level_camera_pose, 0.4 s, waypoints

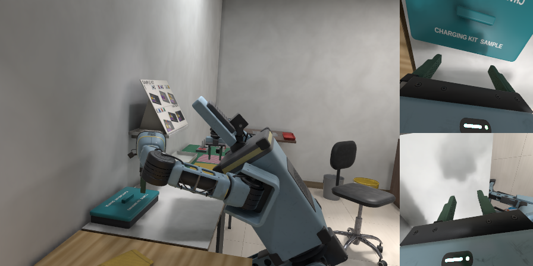R 109 432 1745, 0 100 -1, 100 0 -9, 50. L -197 464 1302, -3 100 -1, 24 2 97, 110. Base. Camera 1352, 1 16 99, 100 -6 0
R527608686500600499600500491050 L451616576497600499524502597110 B500500500

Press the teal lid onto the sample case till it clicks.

L464613573498600498524502597110
